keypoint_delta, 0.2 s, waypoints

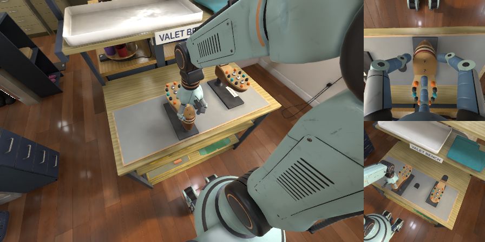R 30 451 339, 1 100 1, -99 1 12, 63, tips 0 -39 147, 34 19 146, -34 19 147. Base. Camera 661, 0 84 54, 100 0 0

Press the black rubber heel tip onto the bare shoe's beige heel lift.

R500499500504499499496499501t500500500i501500500m499501500
